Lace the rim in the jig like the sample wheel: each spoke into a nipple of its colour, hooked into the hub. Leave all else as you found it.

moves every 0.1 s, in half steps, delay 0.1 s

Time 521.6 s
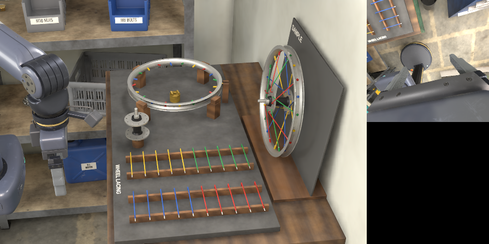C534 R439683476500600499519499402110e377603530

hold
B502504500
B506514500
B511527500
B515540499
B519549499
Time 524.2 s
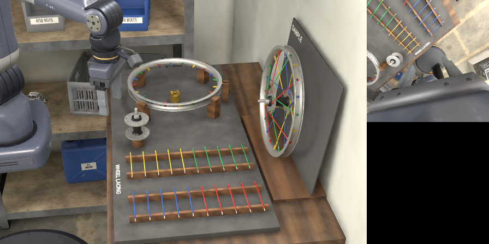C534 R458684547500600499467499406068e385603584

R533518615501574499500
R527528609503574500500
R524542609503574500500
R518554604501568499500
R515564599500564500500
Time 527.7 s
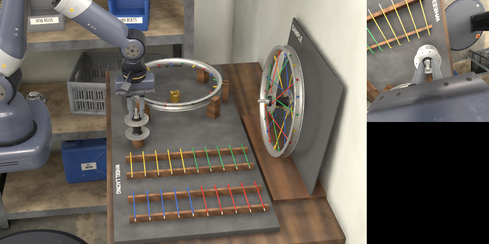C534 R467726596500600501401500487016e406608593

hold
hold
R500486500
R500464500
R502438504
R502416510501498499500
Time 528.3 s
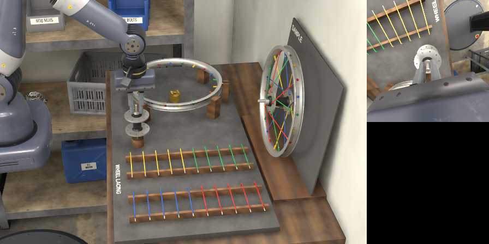C534 R467721597499600500401499487015e404607593

R510412528
R519424547500498500500
R530446571499496501500
R539468593500492500500
R544484609501492499500
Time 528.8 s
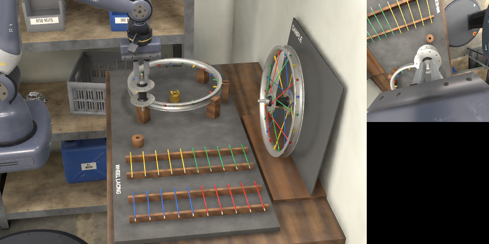C534 R473702610500600500401500484015e397605595

R545496613501492499500
R545506613500490500500
R545514613500490500500
R545520613501492499500
R542526607501492499500
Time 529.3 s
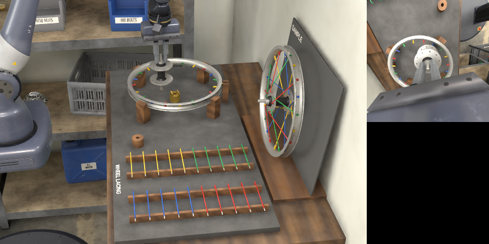C534 R485703641500600500403500476015e411612608

R537534595501494499500
R530544574503496500500
R522548547
R511544521501498499500
R503530506
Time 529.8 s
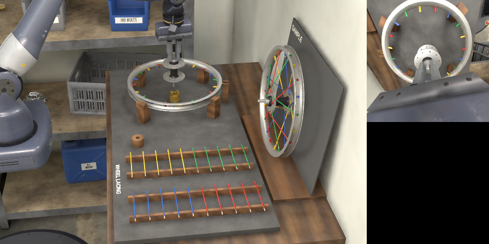C534 R494716662500600500404500472015e425625622

R499510499
hold
hold
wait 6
R498500496500502500500
R498502496
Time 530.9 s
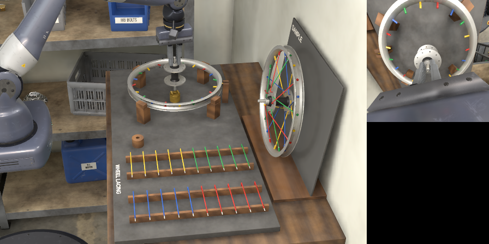C534 R494717662500600501404501471015e426626622

R499506499
R499508499
R497508497
R497506497
R499506499
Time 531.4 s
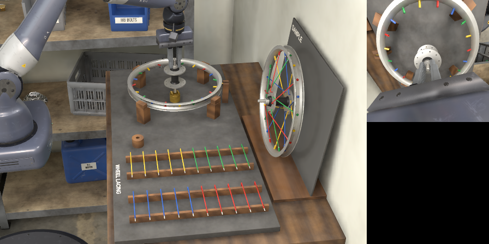C534 R494720662500600500404500472015e426626622

R499508499
R499508499
R499506499
R499506499
R497508497
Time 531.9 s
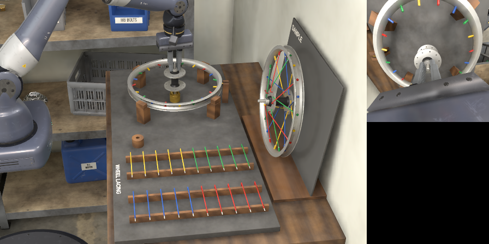C534 R494723662500600500404500472015e427627623

R497508497
R500508497
R500508497
R499506499
hold
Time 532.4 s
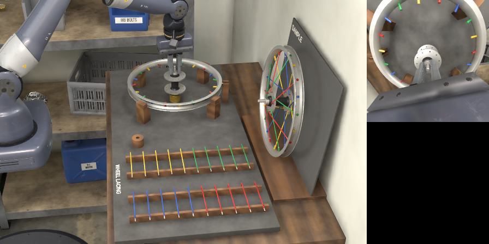C534 R494726662500600500404500472015e428628624

hold
R497500497501500501511
hold
hold
hold
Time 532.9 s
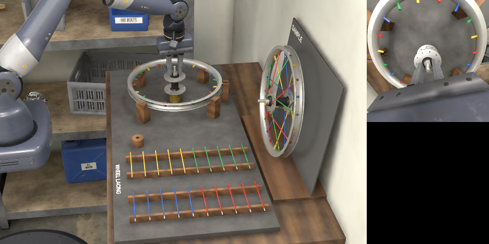C534 R494726662500600501404500472026e428628623

R498486496
R498464496
R494450483
R487448461
R479458431503502500500
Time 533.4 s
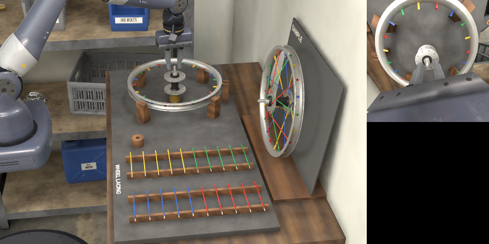C534 R493719660500600501404500472026e426626622

R470476403506504500500
R466498387506506500500
R464514380504506501500
R463526381506506503500
R463532384507506501500
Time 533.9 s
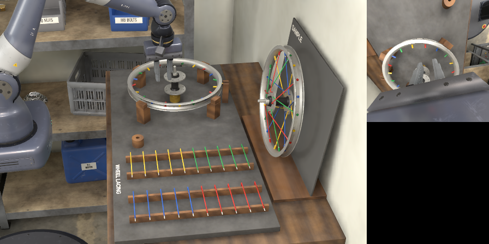C534 R484718628499600506403501477026e415613604

R465538385507506501500
R466540384507506501500
R467542385504506501500
R466542387504506501500
R466542387504504501500
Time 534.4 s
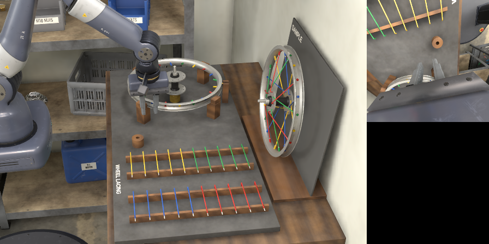C534 R475728600499599512402501482026e414611593

R465540385504504501500
R466536389504506501500
R469534398504504501500
R476534420503502500500
R484534447
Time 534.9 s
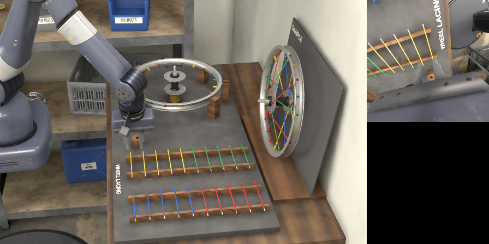C534 R466738571498598518401501486026e416614578

R492526471
R497512489499500501500
hold
hold
hold
hold
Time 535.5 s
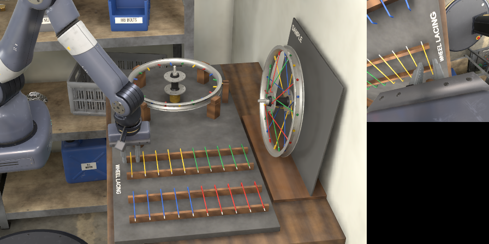C534 R465743565498598518401500487026e419617573

R500500503
hold
hold
hold
R497512500500500500488
R496524499
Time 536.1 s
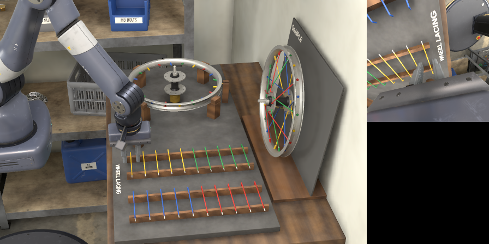C534 R465743566498598518401501487026e419617573

R499524499
R499518499
R497510500
hold
hold
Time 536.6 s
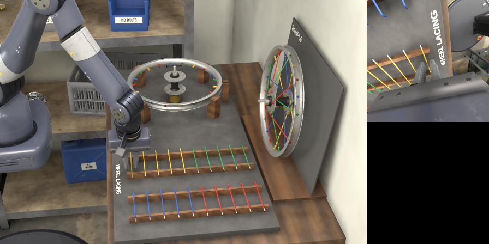C534 R464748566498598518401500487014e422619572

R500498500499500499486
hold
hold
hold
hold
hold
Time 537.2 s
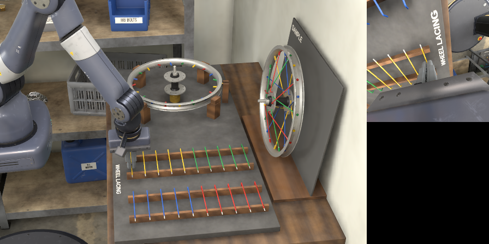C534 R465748566498599517401501487001e422619572

R499496499
R499478501
R500456506501496499500
R501446525500484497500
R502444548498466493500
R506452576495440487500
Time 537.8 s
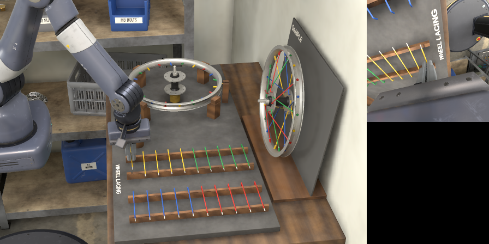C534 R465741568499599517402502482001e417615575

R508462595494418486500
R507472599494408486500
R506480593494408486500
R506482588494406486500
R506484585492406488500
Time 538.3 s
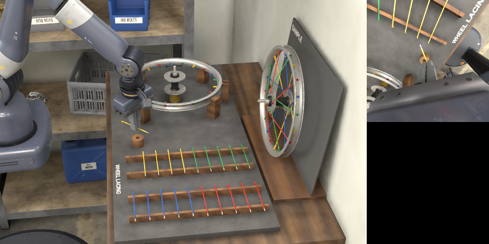C534 R467731592501599511440509420001e410610589

R507484580493406490500
R509486579493406490500
R507488578491406492500
R506488579490404493500
R507490578491406495500
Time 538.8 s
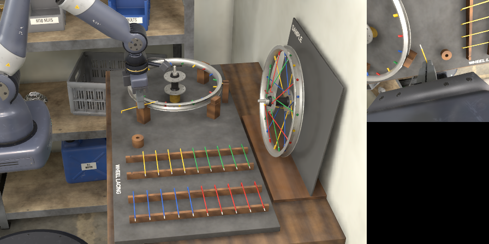C534 R469727614504600504527503404001e408609599

R507490578490406496500
R506492579489406498500
R506494582490406499500
R507496583489406500500
R507498586487406502500
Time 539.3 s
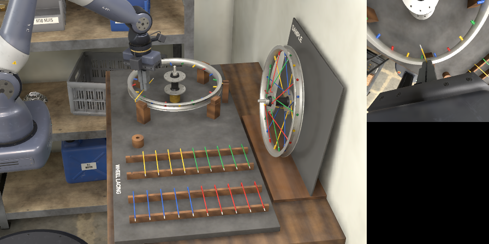C534 R471725637506600497592493461001e409611610

R508504592487408502500
R508512595489410503500
R509526587490424505500
R507536569492442503500
R503540544496464502500
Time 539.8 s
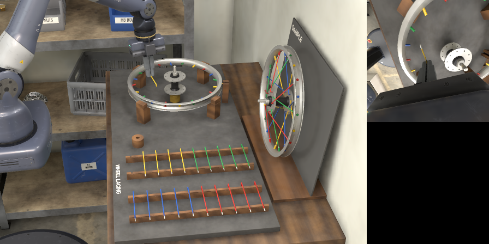C534 R474728662508599491590497543001e415619625

R501536520499484501500
R502520504500496500500
R499506499
hold
hold
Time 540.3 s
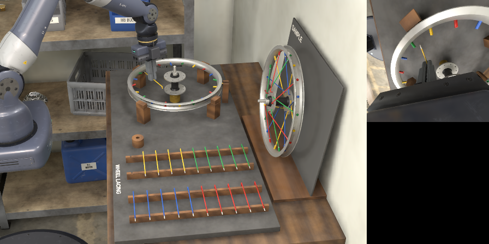C534 R475736668509599489581499558001e418625631

hold
R500498497
hold
R500496494
hold
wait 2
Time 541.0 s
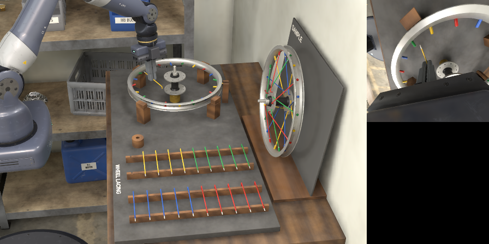C534 R475735668509599489582499558001e418624631

R499500499
R501500501
R504502504
R507502504
R506502505501500501500
R506502505
R506502505
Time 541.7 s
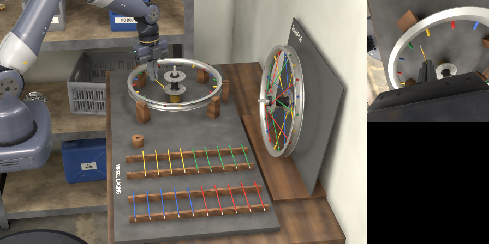C534 R476736669508599490582499558001e419626632

R506502505
R506500505
R506500505501500501500
R506502505
R506502505
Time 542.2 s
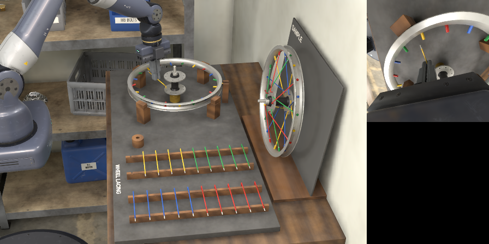C534 R478737672508599490582499558001e421628633

R505502507501500501500
R502502507
R500500506501500501500
R499498504
R496498502
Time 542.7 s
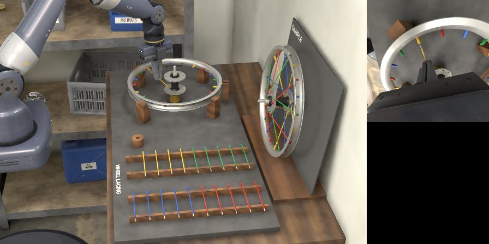C534 R479738674506599491582500558001e422630634

R494500503
R494498503
R494498503501500501500
R494500503
R494500503501500501500
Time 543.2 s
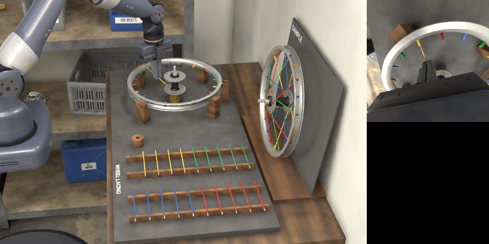C534 R478738675506599492582500558001e422630635

R496500502501500501500
R497500500501500501500
R499500499501500501500
R499500499503500500500
R499500499503500500500
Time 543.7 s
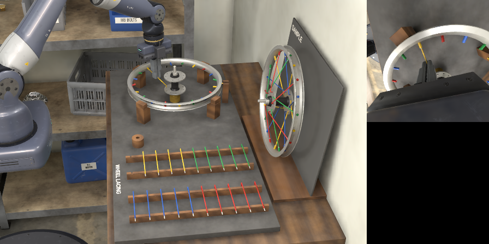C534 R478738676504600493582501558001e422630635

R500500497501500501500
R500500497503500503500
R500502497503500503500
R500502497504500501500
R500502497506500503500
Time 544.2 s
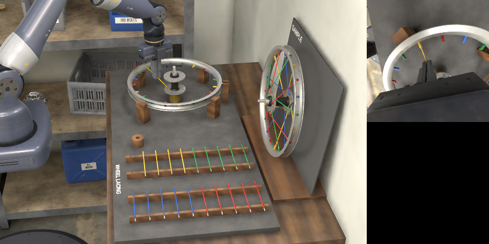C534 R478738676503600495582501558001e423630634

R500502497504500504500
R500502497503500503500
hold
hold
R500498497500500500513
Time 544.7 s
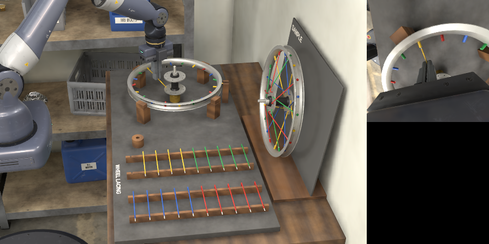C534 R478739676500600498582501558001e424630633

hold
hold
R497498497
R497486497
R498464496501502499500
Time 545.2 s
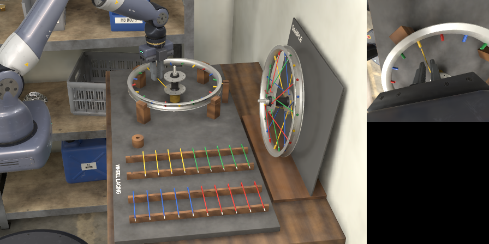C534 R478739676500600498582501558014e424630633

R498446485501510499500
R497434465500522497500
R496438439504540496500
R495452414505562494500
R495468400508580494500
